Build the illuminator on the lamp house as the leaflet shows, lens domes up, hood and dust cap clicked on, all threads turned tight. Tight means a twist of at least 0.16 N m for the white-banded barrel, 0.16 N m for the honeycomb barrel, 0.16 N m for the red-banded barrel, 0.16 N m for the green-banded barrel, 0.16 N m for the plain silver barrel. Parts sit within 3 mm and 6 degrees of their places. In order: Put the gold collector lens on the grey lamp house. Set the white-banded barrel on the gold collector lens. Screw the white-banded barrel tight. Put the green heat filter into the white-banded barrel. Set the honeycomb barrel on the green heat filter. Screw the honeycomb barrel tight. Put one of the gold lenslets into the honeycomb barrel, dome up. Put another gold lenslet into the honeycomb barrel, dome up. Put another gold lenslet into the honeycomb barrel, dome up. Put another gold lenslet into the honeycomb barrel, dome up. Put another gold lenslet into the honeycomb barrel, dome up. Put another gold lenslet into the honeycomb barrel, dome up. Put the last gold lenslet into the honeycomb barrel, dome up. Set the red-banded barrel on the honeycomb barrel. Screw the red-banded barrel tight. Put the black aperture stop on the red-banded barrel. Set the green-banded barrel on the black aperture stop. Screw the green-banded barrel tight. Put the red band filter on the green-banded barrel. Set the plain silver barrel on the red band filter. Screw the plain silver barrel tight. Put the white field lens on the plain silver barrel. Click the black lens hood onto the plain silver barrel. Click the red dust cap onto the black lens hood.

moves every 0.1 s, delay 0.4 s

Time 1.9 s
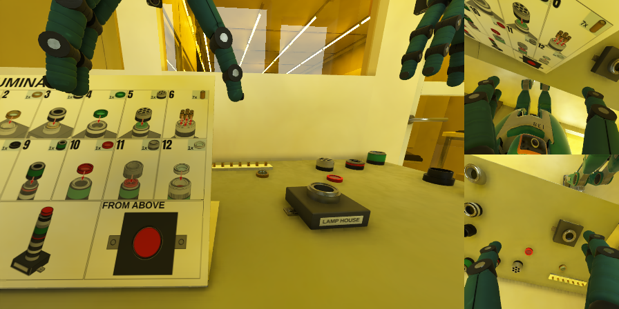C514 R578485315500600500409500459126t500425646i512574647m488574647e629451265 L480493289500600501591499541126t500575645i512426647m488426647e413441256

hold
L495499498
L487497494501500500500
L473494487502500501500
L460490481503500502500
L452488477503500502500
L451488477503500502500
L452489477503500502500
L451489477503500502500e465498454
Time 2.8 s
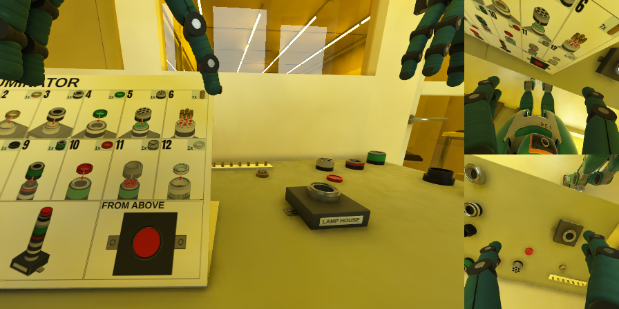C514 R578485315500600500409500459126t500425646i512574647m488574647e629451265 L469490284499600504591499541126t500575645i512426647m488426647e403440249

L451488477503500502500e468498450
L452488477503500502500e473501450
L452489477503500502500e477504449
L452489477503500502500e480505445
L452489478503500502500e485505444
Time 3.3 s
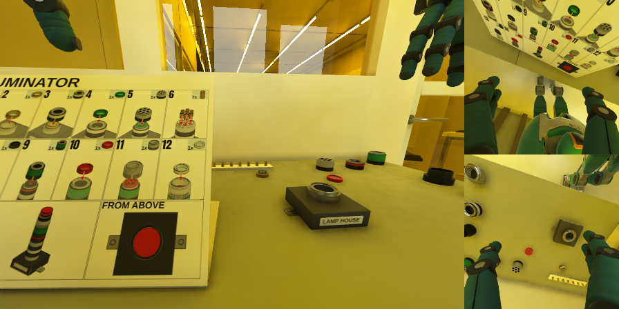C514 R578485315500600500409500459126t500425646i512574647m488574647e629451265 L441484271496599511591499541126t500575645i512426647m488426647e382439225

L451489477503500502500
L452488477503500502500
L452488477503500502500
L459491481503500502500
L471494487502500501500
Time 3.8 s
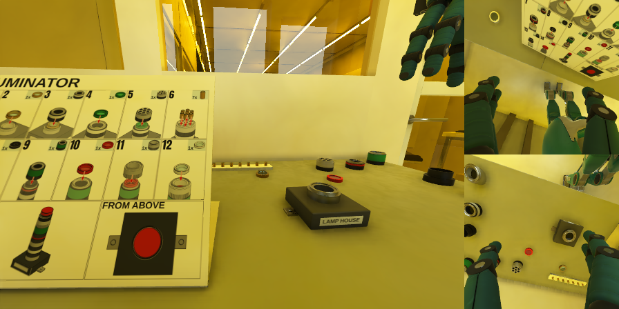C514 R578485315500600500409500459126t500425646i512574647m488574647e629451265 L414478258493598518591499541126t500575645i512426647m488426647e373442194

L485496493501500501500
L495498498
hold
hold
hold
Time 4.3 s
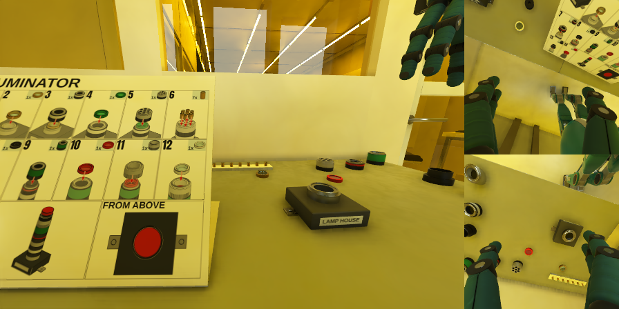C514 R578485315500600500409500459126t500425646i512574647m488574647e629451265 L396473249490597523592500540126t500575645i512426647m488426647e373445173

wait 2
R500501501
R501501501500501500500
R501502501500501501500
R501502501500501501500
R501502502500502501500e501506502
R501503503500502501500e501507503
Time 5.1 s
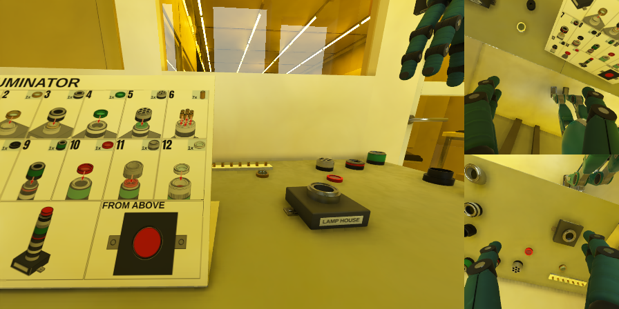C514 R578485315500600500409500459126t500425646i512574647m488574647e629451265 L395473249490597523591500540126t500575645i512426647m488426647e373445174

R502503503500502501500e501505501
R502504503499502501500e501504501
R501505503499502502500e501506502
R501504504500502502500e501507502
R501506505500503501500e501507502
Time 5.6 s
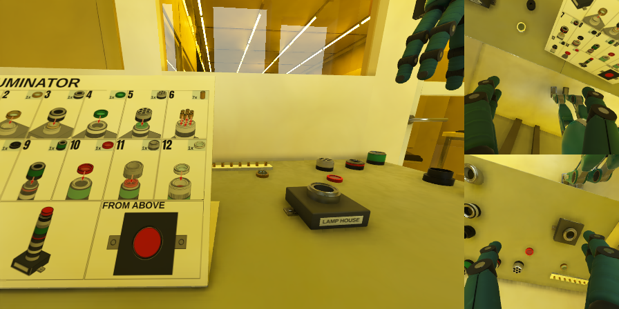C514 R579486316498600500408498462126t500425646i512574647m488574647e629454266 L395473249490597523591500540126t500575645i512426647m488426647e373445173

R500506505500503502500e500507503
R500506506500502502500e500506503
R500507506499502502500e500509505
R498507506499502502500e500508505
R497508507499503502500e499508506
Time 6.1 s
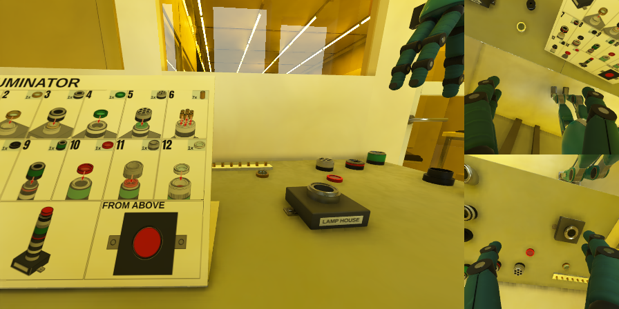C514 R579489318495600500406495466126t500425646i512574647m488574647e630457267 L395473249490597523591500540126t500575645i512426647m488426647e373445174

R497508507499503502500e499509506
R497508507499502502500e498508507
R495507508499502502500e498507507
R494508508499502502500e497509509
R493508509499501502500e496508510
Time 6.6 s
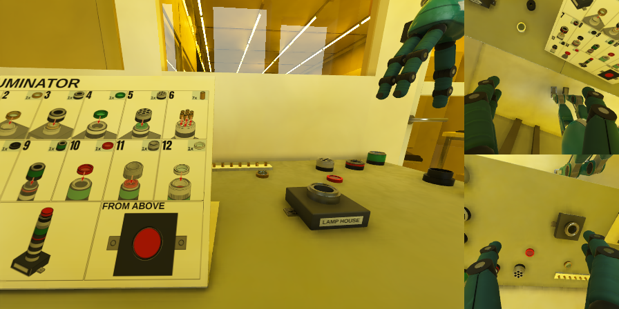C514 R578493322491600498405491471126t500425646i512574647m488574647e629462270 L395473249490597522591500540126t500575645i512426647m488426647e373445174

R492507509499501502500e495507511
R492506509499501501500e495507511
R491507509499501501500e494507512
R489506509499501501500e494507512
R489505509499501501500e494505511
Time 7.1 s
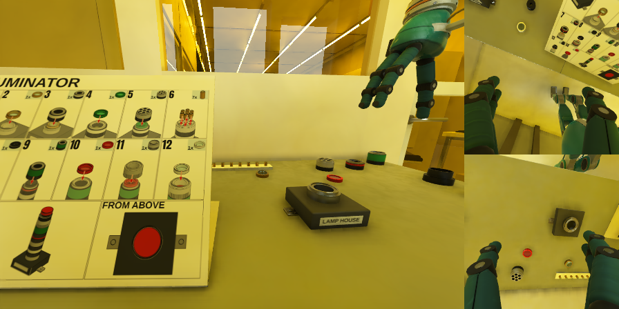C514 R576496326488599496404487474126t500425646i512574647m488574647e628465274 L395473249490597522591500540126t500575645i512426647m488426647e373445174

R488504509e492502513
R488504509499500500500e492502513
R488503509e492500513
R488502509e492498512
R487501509500500499500e491497512
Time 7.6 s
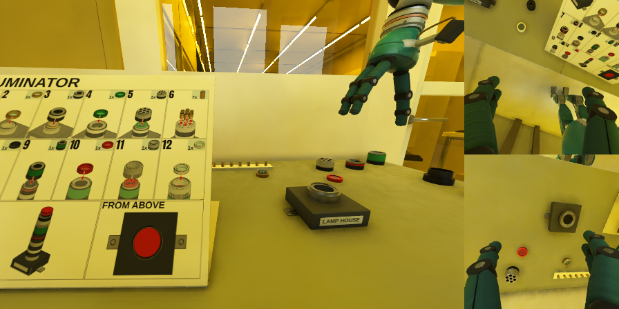C514 R570500331486599495404485476126t500425646i512574647m488574647e624468280 L395473249490597523591500540126t500575645i512426647m488426647e373445174

R487500508e490496512 Le501498498
R488499508500500499500e491496510
R490498508501500498500e491493509
R490499507501500498500e491494509
R490497507501500498500e491492508
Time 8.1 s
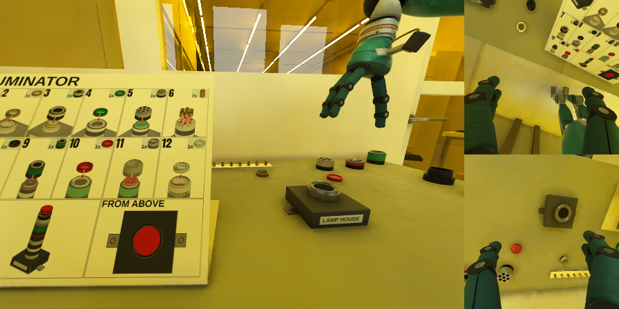C514 R563500336487599493404486477126t500425646i512574647m488574647e618466289 L395472250490597522591500540126t500575645i512426647m488426647e373445174

R491498506501500498500e491493508 Le499502500
R492495506501501498500e492493507
R493497505501501497500e492494507
R494493506502500497500e493488504
R495495505502500498500e494491504
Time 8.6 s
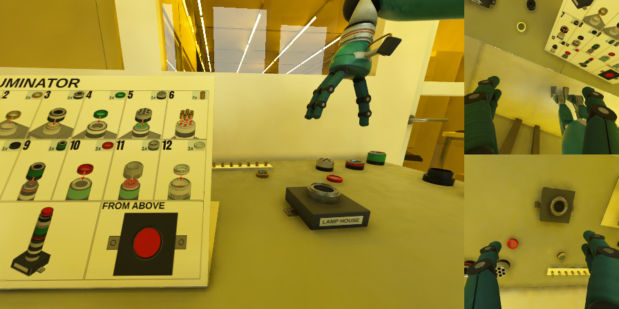C514 R557501340490599494403489477126t500425646i512574647m488574647e613464293 L395474249490597523591500540126t500575645i512426647m488426647e374445173

R495495504502501498500e495492503
R496497504501501498500e494493504
R496493504501500498500e496491502
R497497503501500498500e495494503
R498496503501501499500e497495502
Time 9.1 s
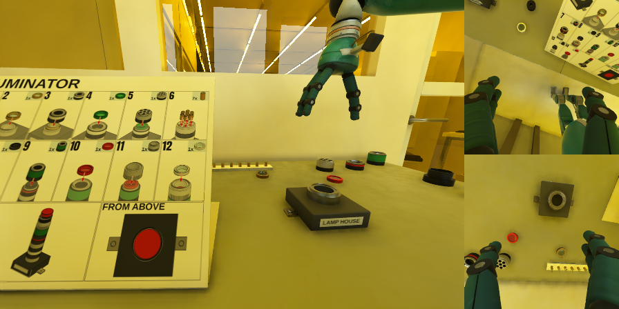C514 R554498343495600497403494478126t500425646i512574647m488574647e609459297 L395473250490597522591500540126t500575645i512426647m488426647e373445174

R499496503501501499500e498494501
R498498502501500498500e497496502
R498497501e498496501
R499498501
R500499501501501500500
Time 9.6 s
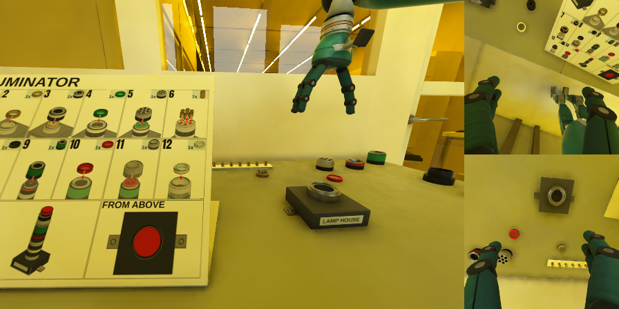C514 R553495345498600499402498479126t500425646i512574647m488574647e607456297 L395473249490597523591500540126t500575645i512426647m488426647e373445173

R500500500
R500499500500500500500
hold
hold
R495507504500501500500t500502500i500498500m500498500
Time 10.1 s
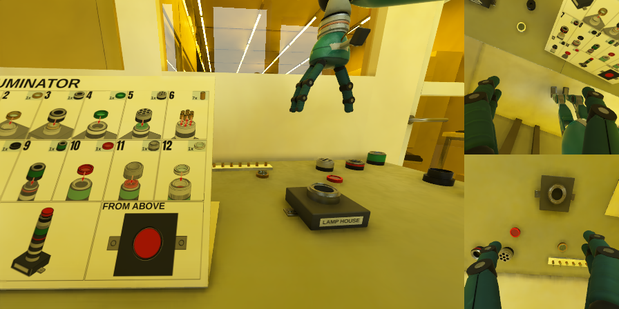C514 R552495346500600500402500480126t500425646i512574647m488574647e606455298 L395473249490597522591500540126t500575645i512426647m488426647e373445173

R490515510500502500500t500511500i500489500m500489500
R482526519500504500500t500512500i500488500m500488500
R475534525500505500500t500511499i500489499m500489499
R472538527500505500500t500508499i500490499m500490499
R472538527501506500500t500506500i500489500m500489500e470514520
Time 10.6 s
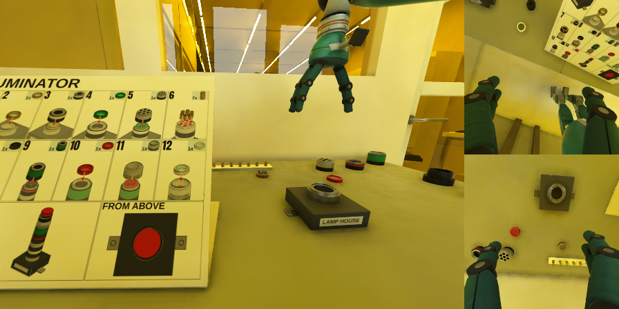C514 R551495347500600500402500480126t500425646i512573647m488573647e605455299 L395473249490597523591500540126t500575645i512426647m488426647e373445173

R473538526501506499500t500506500i500488500m500488500e469515518
R473537526501505500500t500506500i500487500m500487500
R472538527501505500500t500507500i500488500m500488500
R474536526501506500500t500508500i500488500m500488500
R480528520501504500500t500508500i500495500m500495500
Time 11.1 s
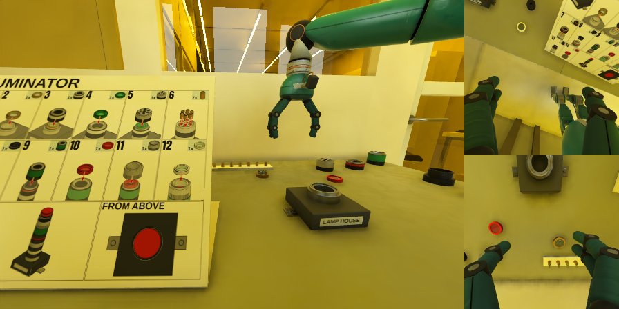C514 R537516361500600499400500490095t500442646i512554647m488554647e588465311 L395473249490597523591500540126t500575645i512426647m488426647e373445173

R487518513501502500500t500509500i500495500m500495500
R494508506t500509500
R498503502501501500500t500509500
Rt500507499i500492499m500492499
Rt500502500i500499500m500499500
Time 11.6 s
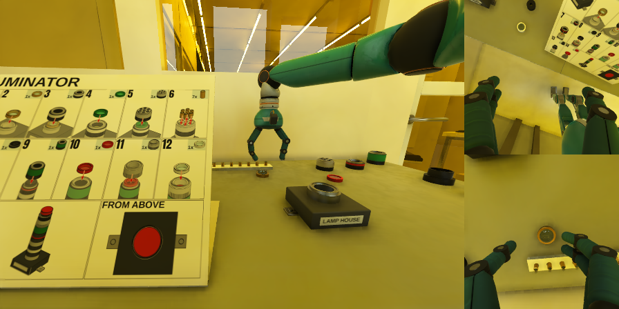C514 R523533374500600499400500499069t500453646i512539647m488539647e570474317 L395473249490597523591500540126t500575645i512426647m488426647e373445174

Rt500509499i500494499m500494499
Rt500500501i500503500m500503500
hold
hold
R500509500500503500500
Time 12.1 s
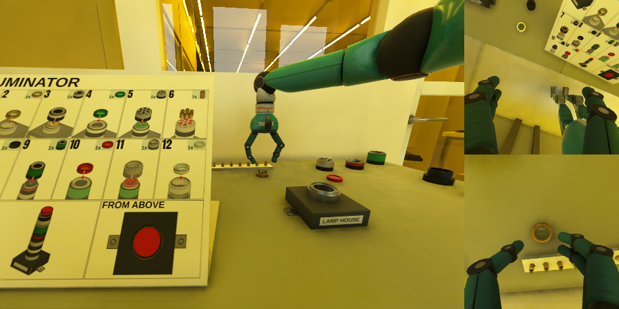C514 R522535375500600500400500500053t500463645i512533646m488533646e569475317 L395473249490597523591500540126t500575645i512426647m488426647e373445174

R500519500500506500500
R500523500500506500500t500500499
R500522500500506500500
R500517500
R500511500
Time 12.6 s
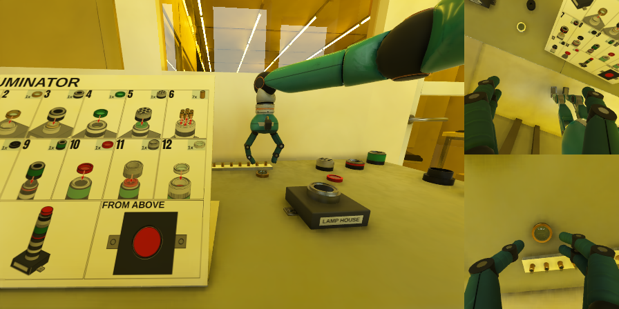C514 R522536375500600500400500502055t500463646i512535646m488535646e569476317 L395473249490597523591500540126t500575645i512426647m488426647e373445174

R500507500
R500506500m500501501
Ri500501501
hold
hold
